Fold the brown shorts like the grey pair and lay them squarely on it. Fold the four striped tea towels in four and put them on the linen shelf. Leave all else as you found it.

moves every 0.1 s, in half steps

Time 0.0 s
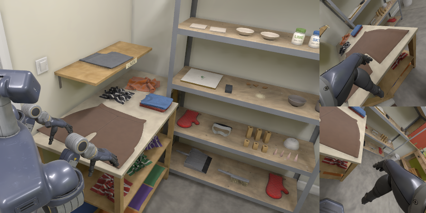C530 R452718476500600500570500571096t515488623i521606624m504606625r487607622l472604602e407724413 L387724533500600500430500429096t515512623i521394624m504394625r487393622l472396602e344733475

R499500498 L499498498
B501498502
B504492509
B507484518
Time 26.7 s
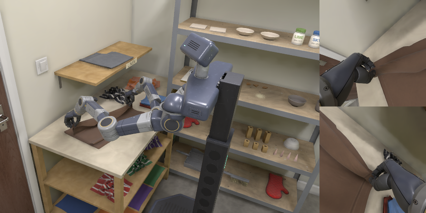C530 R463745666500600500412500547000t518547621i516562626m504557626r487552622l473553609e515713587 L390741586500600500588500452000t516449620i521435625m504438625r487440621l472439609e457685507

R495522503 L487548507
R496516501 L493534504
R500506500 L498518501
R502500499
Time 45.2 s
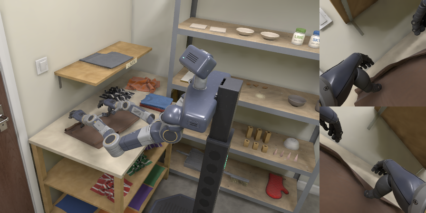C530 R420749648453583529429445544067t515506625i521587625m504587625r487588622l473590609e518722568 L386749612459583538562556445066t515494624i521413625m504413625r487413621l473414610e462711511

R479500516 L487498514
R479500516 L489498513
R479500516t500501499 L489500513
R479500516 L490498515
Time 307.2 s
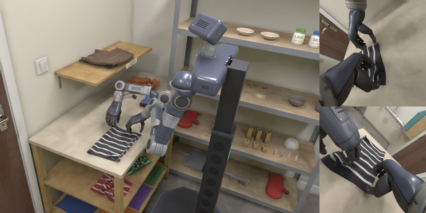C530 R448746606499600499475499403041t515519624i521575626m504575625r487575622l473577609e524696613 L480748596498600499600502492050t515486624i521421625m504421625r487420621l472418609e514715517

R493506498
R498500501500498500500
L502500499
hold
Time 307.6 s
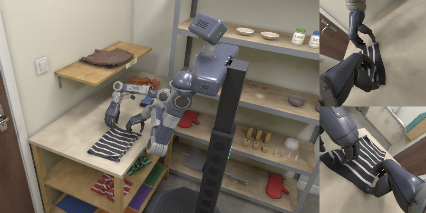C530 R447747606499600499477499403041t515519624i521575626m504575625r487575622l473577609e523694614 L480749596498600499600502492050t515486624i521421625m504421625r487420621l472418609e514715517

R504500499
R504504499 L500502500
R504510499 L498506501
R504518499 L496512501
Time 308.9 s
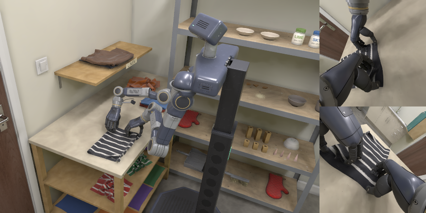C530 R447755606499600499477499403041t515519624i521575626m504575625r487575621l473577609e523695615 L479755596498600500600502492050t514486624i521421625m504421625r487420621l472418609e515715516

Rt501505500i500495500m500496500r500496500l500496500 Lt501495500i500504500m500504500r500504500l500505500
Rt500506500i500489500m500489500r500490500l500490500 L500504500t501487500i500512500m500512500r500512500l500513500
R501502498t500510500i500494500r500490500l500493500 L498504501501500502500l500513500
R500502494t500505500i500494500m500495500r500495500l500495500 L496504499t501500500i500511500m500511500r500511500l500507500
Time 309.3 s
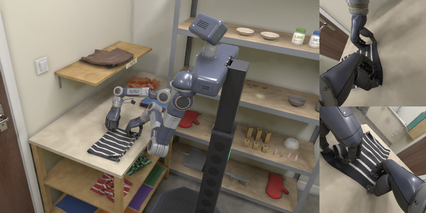C530 R447755606499600499477499403028t515523625i521567626m504565625r487566622l472569609e523695615 L479755597497600500600503492034t514480624i521431625m504431625r487431621l472430609e515715516

R500502492t500505500m500498500r500497500l500497500 L492504500t501495500i500501500m500501500r500504500l500503500
R500502492t500501499i500499499r500497500l500496500 L489504499t501488498i500503499m500501499r500503500l500503500
R500502492t501508498i500497499m500498500r500494500l500493500 L491504498t502481497i499504499m500501499
Rt501514497i500494498m500496499r500494500l500494500 L491504498r500502500
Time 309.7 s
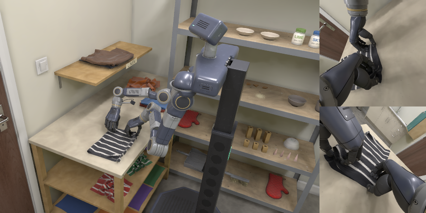C530 R447755605499600499477499403023t515526624i521564625m504564625r487562622l472564609e523695615 L477756597497600500600503492021t515470623i521436624m504434624r487435621l472433609e514715516

R503500495t501516497i499492499m500496499 L494502500t501488497i500504499m500503499r500503500l500503500
R503500495t501512497 Lt501493499i500504500m500503500r500504500l500503500
Rm500498499r500498500l500498500 L499502498t500495499i500503500m500503500l500503500
Rt500501500m500498500r500497500l500497500 Lt500496499i500503499l500503500
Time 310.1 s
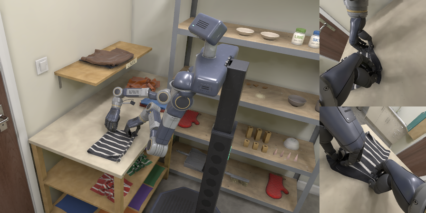C530 R447755604499600499477499403005t516539621i520558624m504560624r487558622l472561609e523695615 L476756597497600500600503492011t516464622i521439624m504437624r487439621l472436609e514715516

Rt500497501i501500500 Lt500495499i500504499m500503500r500503500l500503500
Rt499495502i501501500m500500501 Lt500497499l500503500
Rm500500501r500498500l500498500 Lt500498500i500503500
R502500501t499496502i500501501 Lt500500501i500502500r500502500l500502500
Lt500502501i500501500
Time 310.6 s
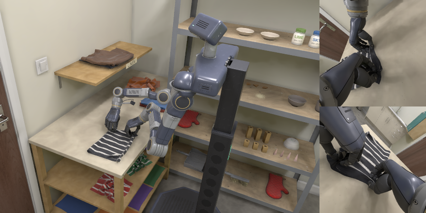C530 R447755604499600499477499403010t515534623i521559625m504559625r487556622l472557609e523695615 L476756597497600500600503492009t516464623i521440624m504439624r487442622l472440609e514715516

Rr500498500 L502502499t499502501m500500501
Rm500499500r500498500l500499500 Lt499502501i500500501r500502500l500501500
Rr500498500 Lt500503501r500501500
Rl500499500 Lr500501500l500502500
R501502502498500501500t500503500i500497500m500499500r500498499 Lt500498500i500502500m500502500r500501500
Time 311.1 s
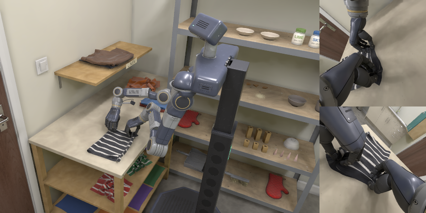C530 R447755604499600499477499403010t515534624i521559625m504558625r487555622l472556609e523695615 L476755597496600500600504492011t515466624i521441625m504440625r487444622l472441609e514715516

R501502502496500501500t501507498i500495499m500498499 L502504499499500502500t501493498i500504499m500503499
R502502501496500501500t501510497i500494498m500497499l501499500 L504504499499500504500t501491497i500505498m500503499r500502500
R502502499496500501500t500509497i500495498m500496499r500498500l500498500 Lt501491497i500505498m500503499l501501500
R502502499496500501500 L504504499501500502500
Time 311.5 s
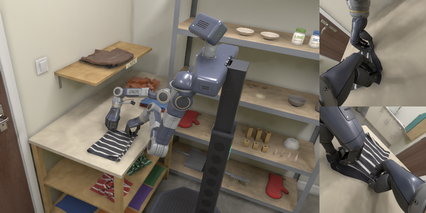C530 R447756604499600496477496403003t516538623i521556624m504556624r487553621l472555609e523695615 L476756597494600500600506492005t516463622i521442624m504442624r487445622l472443609e515715516

Rl500499500 L502502499
R502502501
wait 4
Lr500501500
L502502499
hold
hold
R502494499 L501494498
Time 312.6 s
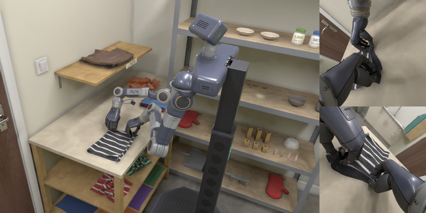C530 R447755604498600495477495403002t516538623i521556624m504555625r487553622l472554609e523695615 L476756596494600500599506492004t516462622i521443624m504443624r487446622l473444609e515715516

R501484498 L501484496l500501500
R499472496t500506498i499496499 L500474494t500495499
R498462492 L502464491
R498456492 L501460489e489496497
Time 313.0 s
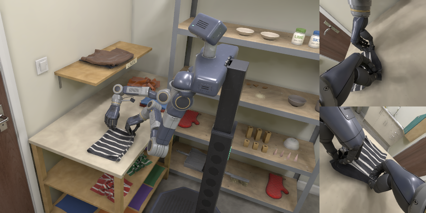C530 R446749603498600495477495403001t515539623i521555625m504555624r487552622l472554609e523695614 L476749595494600500599506492002t516460622i521443624m504443624r487446622l473444609e515715516

R498458494l500499500 L502462491i500503500e485496498
R499468496 L500470492m500502500r500501500
R499478496 L500480494i499504499
R501488498 L501490498t500495499i499505499l500501500
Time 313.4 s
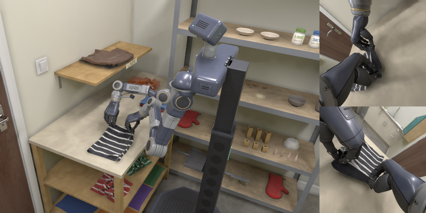C530 R445743602498600495477495403001t515539623i521555625m504555624r487552622l472553609e522695613 L475744593494600500599506492002t516460623i521444625m504443625r487447622l473445609e513715515

R502494499 Lt500494498m500503499r500501500
hold
Li500505498m500504499r500502500l500502500
L504498499
R502492499 L504492499
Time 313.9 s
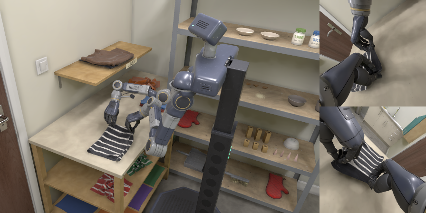C530 R445743602498600495477495403001t516539623i521556625m504555624r487552622l472553609e522694613 L475743593494600500599506492002t516461623i521444625m504443625r487448622l473447609e513715515

R502482499e497480497 L502484499e496484501
R502472499e498466499 L502474499e498468499
R502464499e497458503 L502464499e500460500
R502456501e497456503 L504456499e499458502
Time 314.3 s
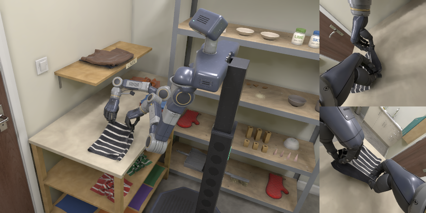C530 R445736602498600495477495403001t515539623i521556625m504555624r487552622l472553609e522689612 L475737593494600500599506492002t516461623i521444625m504443625r487449622l473447609e513709515

R502446501e496454501 L504446501e493456504
R502448501e496456501 L502448501e493456504
R502456499e498456501 L502456499e498458501
R502458499e496456501 L502460499e500458500
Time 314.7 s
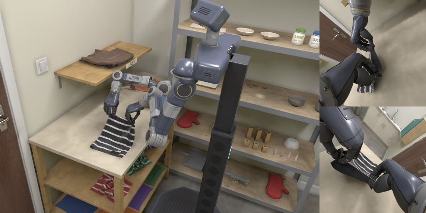C530 R445725602498600495477495403001t516539623i521556625m504555624r487552622l472553609e522679612 L475726594494600500599506492002t516461623i521444625m504443626r487449622l473447609e512700516

R502458499e496456501 L502458499e498458501
R502460499e497458503 L502460499e500460500
R502460499e499458502 L502460499e498460501
R502460501e499458502 L504462499e498460499
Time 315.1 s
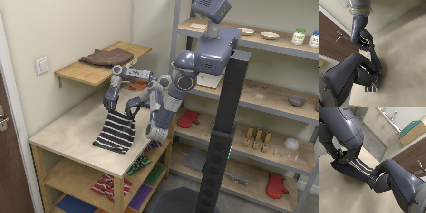C530 R445716602498600495477495403001t515539623i521556625m504555624r487552622l472553609e522670612 L475717594494600500599506492002t516461623i521444625m504443626r487449622l473447609e512691516

R502460501e499458502 L504460499e498460501
R502458501e499458502 L502458499e498460501
R502458499e498458501 L502458499e498460501
R502462499e498458501 L502464499e500460500
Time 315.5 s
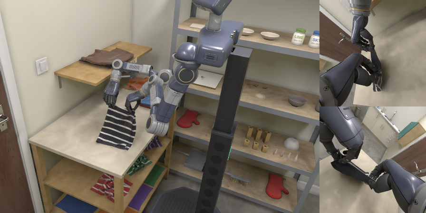C530 R445707602498600495477495403001t515539623i521556625m504555624r487552622l472553609e522662612 L475708594494600500599506492002t516461623i521444625m504443626r487449622l473447609e512682516

R502460499e499458502 L504462499e500460500
R502458499e499458502 L504460499e498460501
R502460501e499458502 L502460499e498460501
R502460501e498458501 L502462499e498460501
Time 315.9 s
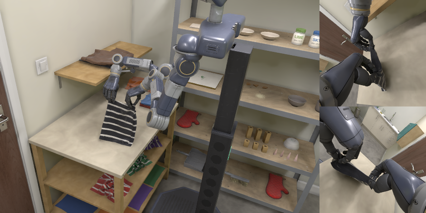C530 R445699602498600495477495403001t516539623i521556625m504555624r487552622l472553609e522653612 L475700593494600500599506492002t516461623i521444625m504443626r487449622l473447609e512673516

R502462499e498458501 L504462499e498460501
R502468499e499458502 L504468499e502462499
R502476499e499464504 L502478499e504466499
Re499480502 L502490501
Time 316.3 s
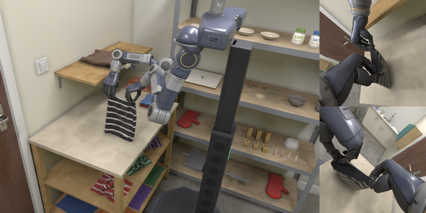C530 R445693602498600495477495403001t515539623i521556625m504555624r487552622l472553609e522645612 L475694594494600500599506492002t516461623i521444625m504443626r487449622l473447609e513665515

hold
L504498499
hold
hold
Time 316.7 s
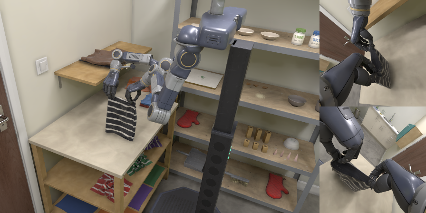C530 R445693602498600495477495403001t516539623i521556625m504555624r487552622l472553609e522644612 L475694594494600500599506492002t516461623i521444625m504443626r487449622l473447609e513665515

hold
hold
hold
hold
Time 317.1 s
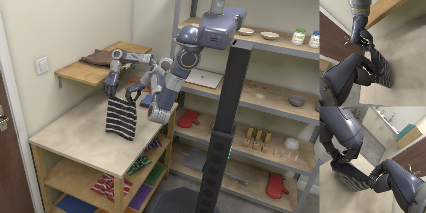C530 R445693602498600495477495403001t516539623i521556625m504555624r487552622l472553609e522644612 L475694594494600500599506492002t516461623i521444625m504443626r487449622l473447609e513665515

hold
hold
hold
hold
hold
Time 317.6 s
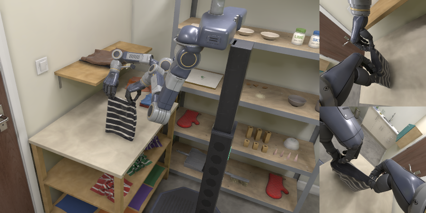C530 R445693602498600495477495403001t516539623i521556625m504555624r487552622l472553609e522644612 L475694594494600500599506492002t516461623i521444625m504443626r487449622l473447609e513665515

R506478498500506500500 L505478488500506500500
R510456497500514500500 L506458476500514500500
R513440495500520500500 L507440465499520498500
R517432494500526500500 L508432461499526498500e502494468
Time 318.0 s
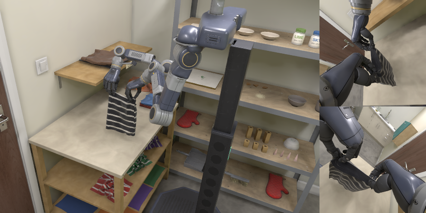C530 R446685602498600495468495405001t516539623i521556625m504555624r487552622l472553609e525647609 L476686589494600501598506483002t516461623i521444625m504443626r487449622l473447609e516665511

R518438497499530502500 L505440470498528501500
R518452506497530503500 L501454481497528503500
R522462515495530503500 L499462490495530503500
R527468524495530503500 L497466495495530503500
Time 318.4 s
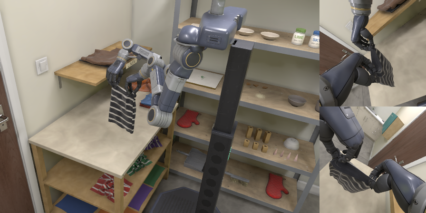C530 R450674602494600494448492415001t516539622i521556625m504555625r487552622l472553609e531651606 L476675584493600500592506461002t516461623i521444625m504443626r487449622l473447609e513663506

R528472530495530503500 L498470494497528503500
R530472529497530503500 L500472494497528503500
R530472529497530503500 L501472496495528505500
R528472530497530505500 L499472498495528505500e468480481
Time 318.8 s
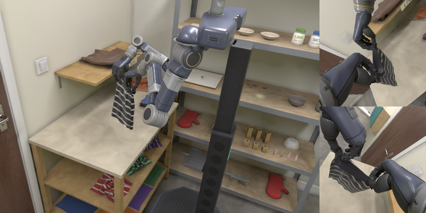C530 R456668608490599493430487430001t515539622i521556625m504555625r487552622l472553609e538656605 L475668583490599499581508441002t516461623i521444625m504443626r487449622l473447609e508660502

R526470528496530507500 L500472500498528507500e468480481
R525470524496528509500 L499468502498526509500e471482485
R527470524497528511500 L496468507499524511500t500493498
R527468524497528513500 L494468510497524513500
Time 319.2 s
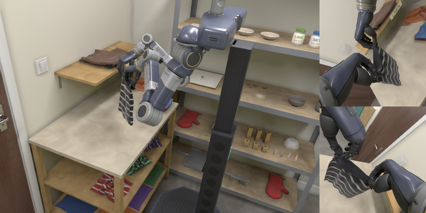C530 R461661614481598493417480447001t516539622i521556625m504555625r487552622l472553609e545660604 L473662584483599500566511426002t516461623i521444625m504443626r487449622l473447609e501656499

R526468522499528513500 L493468512497526513500
R524468521499528511500 L490468515499526513500
R523468523497528511500e527510493 L486466516499524513500
R520466522497528513500 L484464517499524513500
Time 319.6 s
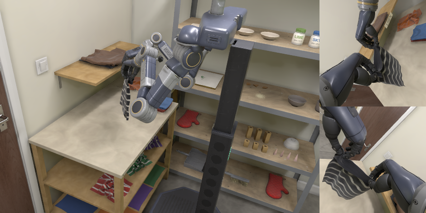C530 R466654619471595496410471467001t516539622i521556625m504555625r487552622l472553609e552663603 L470655587473596502549516414002t516460623i521444625m504443626r487449622l473447609e494651498

R518462520499528513500 L484462517499524513500
R518458520500526515500 L484458519500524515500
R514454521503524518500 L483454521503522518500
R510450522505522519500 L481450523508520521500e472470497
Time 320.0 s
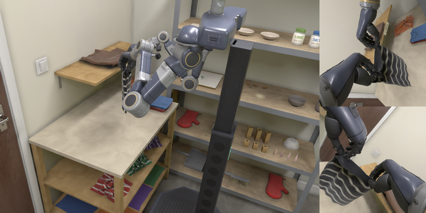C530 R468645624459591504409460485001t516539622i521556625m504555625r487552622l472553609e557665603 L466645592464593508531520407002t516460623i521444625m504443625r487449622l473447609e487644498

R506444523506522521500 L478444528508520521500i500506499
R502440524506522521500 L475440529508520521500
R498438523506522521500 L471438530508520521500t500493498
R493438520506520521500 L468436527508518521500t500492498m500504499r500501500l500501500
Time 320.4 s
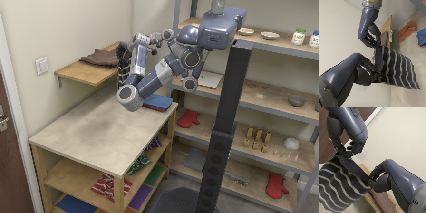C530 R468632629447583515416446498001t515539622i521556625m504555625r487552622l472553609e556665602 L459632599452585520512529405002t516461623i521445625m504444625r487449622l473447609e480637498

R488436516506516521500 L465436524508514521500
R480434511508512521500e471482477 L462436520508512521500t500491497i499506498
R469436514508508521500e460478480 L458434519510506522500i499507498m501505498r500502500l500501500
R458436519508502521500e451476488 L456436520510502522500t500491497
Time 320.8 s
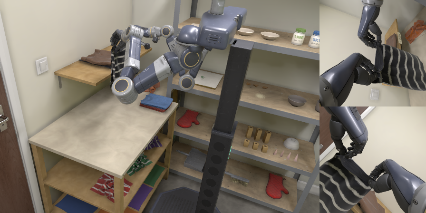C530 R462617633436573524425434503001t515539622i521556625m504555625r487552622l472553609e549661598 L450617604441575529499536407001t516461624i521445626m504444626r487450622l472448609e475629500

R460448521508500516500e455478495 L461448518506500517500
R469462516505500513500 L473460513505500513500l500501500
R486480508502500508500 L487480507t500490497
R501490502 L501492502
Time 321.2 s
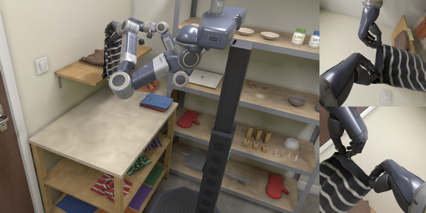C530 R454608636430566527432427500001t515539622i521556625m504555625r487552622l472553609e542657597 L442609607434568532495539408001t516461624i521445626m504445626r487451622l472449609e472625502

hold
Li500507497
Lm500505498
hold
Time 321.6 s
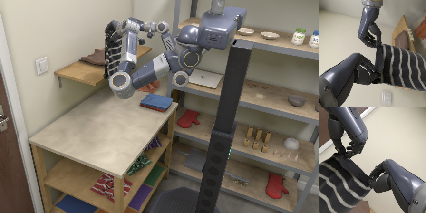C530 R455608636430565527432427500001t515539622i521556625m504555625r487552622l472553609e542657597 L443609607434568532495539408001t516461624i521445626m504445626r487451622l472449609e472625502

hold
L503502503
hold
hold
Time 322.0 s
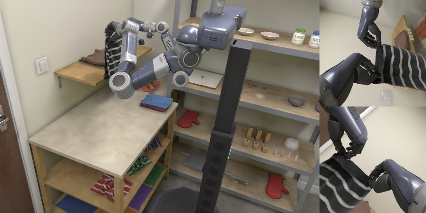C530 R454608636430566527432427500001t515539622i521556625m504555625r487552622l472553609e542657597 L443609607434568532495539408000t516461624i522445625m504445626r487451622l472449609e472626502

hold
L504498499
hold
hold
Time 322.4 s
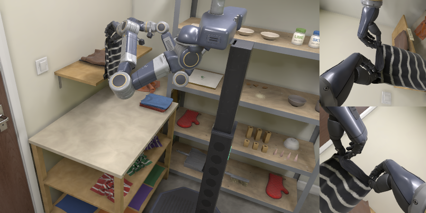C530 R454608636430565527432427500001t515539622i521556625m504555625r487552622l472553609e542657597 L443609607434568532495539408000t516461624i522445625m504445626r487451622l472449609e472626502

hold
hold
hold
hold
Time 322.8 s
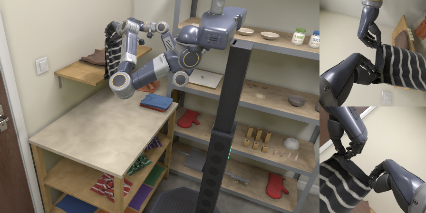C530 R454608636430566527432427500001t515539622i521556625m504555625r487552622l472553609e542657597 L443609607434568532495539408001t516461624i522445625m504445626r487451622l472449609e472626502

hold
hold
hold
hold
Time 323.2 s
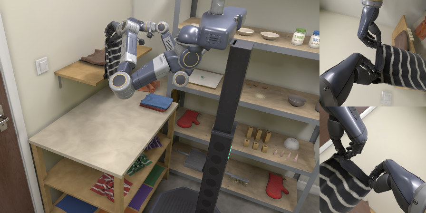C530 R454608636430565527432427500001t515539622i521556625m504555625r487552622l472553609e542657597 L443609607434568532495539408001t516461624i522445625m504445626r487451622l472449609e472626502

hold
hold
hold
hold
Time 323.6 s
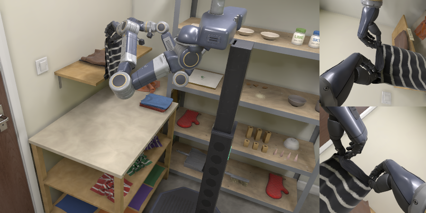C530 R454608636430565527432427500001t515539622i521556625m504555625r487552622l472553609e542657597 L443609607434568532495539408001t516461624i522445625m504445626r487451622l472449609e472626502

hold
hold
hold
hold
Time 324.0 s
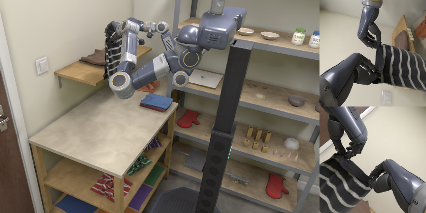C530 R454608636430565527432427500001t515539622i521556625m504555625r487552622l472553609e542657597 L443609607434568532495539408001t516461624i522445625m504445626r487451622l472449609e472626502

hold
hold
hold
hold
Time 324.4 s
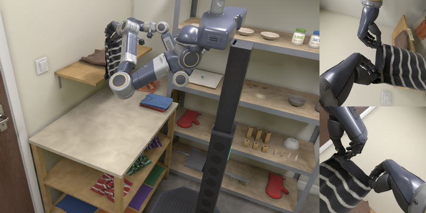C530 R454608636430565527432427500001t515539622i521556625m504555625r487552622l472553609e542657597 L443609607434568532495539408000t516461624i522445625m504445626r487451622l472449609e472626502

hold
hold
hold
hold
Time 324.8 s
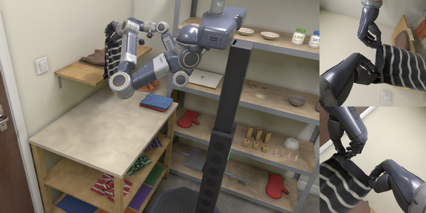C530 R454608636430565527432427500001t515539622i521556625m504555625r487552622l472553609e542657597 L443609607434568532495539408001t516461624i522445625m504445626r487451622l472449609e472626502

hold
hold
hold
hold
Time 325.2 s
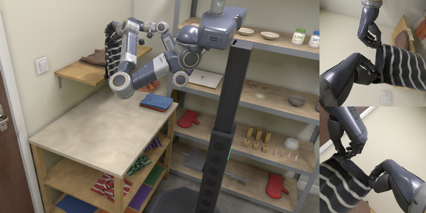C530 R454608636430565527432427500001t515539622i521556625m504555625r487552622l472553609e542657597 L443609607434568532495539408001t516461624i522445625m504445626r487451622l472449609e472626502

hold
hold
R500508506 L500506506
R492518510 L493516512502498499500
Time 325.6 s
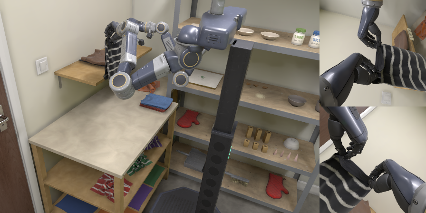C530 R454609637430566527432427500001t515539622i521556625m504555625r487552622l472553609e542657598 L442610608434568532495539408000t516461624i522445625m504445626r487451622l472449609e472626502

R484524517 L486524518
R479526522 L479528524502498499500e503512510
R475524523 L476524525502496499500e500508515
R471518522 L473518524e498504515
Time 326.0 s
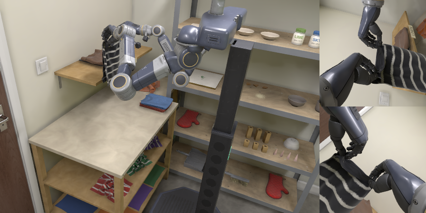C530 R448615641430566527432427500001t515539622i521556625m504555625r487552622l472553609e543658600 L437616613434568532498541409000t516461624i522445625m504445626r487451622l472449609e473629505

R469510523 L469512523
R466508521 L464508522
R462504520 L462504522502500501500
R460504521 L462504520
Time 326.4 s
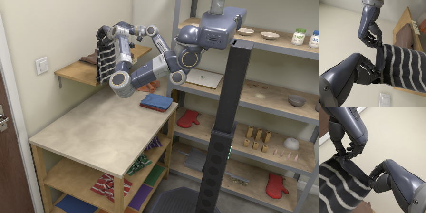C530 R439617646430566527432427500001t515539622i521556625m504555625r487552622l472553609e539656602 L428618618434568532498541409000t516461624i522445625m504445626r487451622l472449609e472628508

R462502520 L462502520
R461500518 L461500518
R461500516 L461500516
R463500516e472480503 L461502516
